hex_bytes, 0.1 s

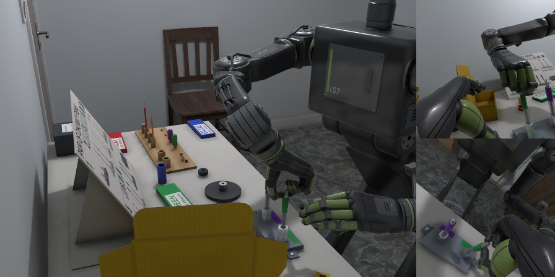R 163 481 779, 0 100 0, 92 0 39, 2, tips 18 35 106, 18 59 108, 7 44 74, -10 40 66, -22 39 59. L 220 479 696, -72 61 32, 69 66 30, 96, tips 15 12 123, 21 -106 124, 4 -106 125, -13 -107 122, -28 -104 102. Base. Camera 600, 0 40 92, 100 1 0

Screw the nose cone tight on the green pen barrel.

8067FE8007FE80282CFD88008008008057FD7F08008008008008077F48058007F3800800800800800800000800800800800800800800800800800800800800800800800800800
